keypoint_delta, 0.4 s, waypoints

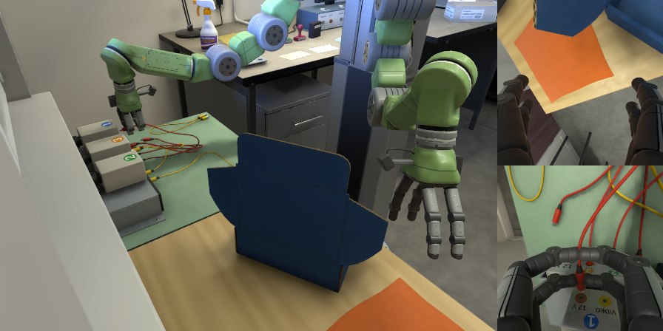R -386 532 1023, -8 98 15, 53 17 -83, 0, tips 19 -5 129, 18 4 129, -18 10 129, -18 -10 129. L 291 444 452, -4 94 -34, -3 34 94, 126, tips 18 74 147, 18 -74 147, -18 -74 147, -18 74 147. Base. Camera 619, -1 55 83, 100 2 0

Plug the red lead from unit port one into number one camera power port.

R493500496503500500501500500t500517487i500474479m500474480r500526481 L500501499 B501500500
